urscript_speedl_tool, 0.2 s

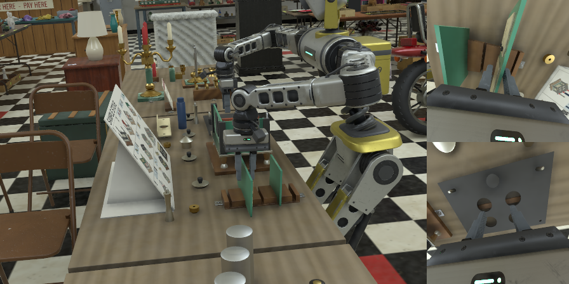R 23 516 1961, 0 100 0, -11 0 99, 52. L 56 521 1273, -5 100 -1, -99 -5 -11, 24. Base. Camera 596, -2 32 95, 100 6 0

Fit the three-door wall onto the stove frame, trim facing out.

speedl(in_tool([0.000, 0.000, 0.000, 0.00, 0.00, 0.00]), a=5) # right
rq_move(133) # right
speedl(in_tool([0.000, 0.000, 0.000, 0.00, 0.00, 0.00]), a=5) # left
rq_move(255) # left
set_base([0.000, 0.000, 0.00])
